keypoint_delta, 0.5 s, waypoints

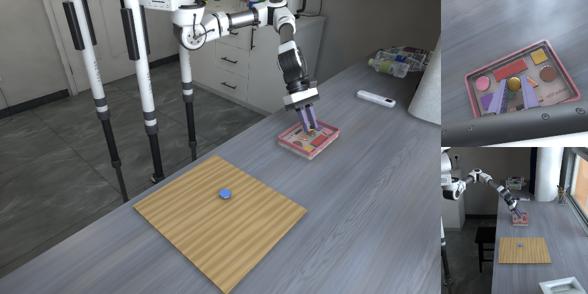R 295 530 833, 33 81 -49, -83 1 -55, 23. Base. Camera 1362, 0 59 81, 100 0 0

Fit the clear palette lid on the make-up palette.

R500510500518499512482499488 B500500500
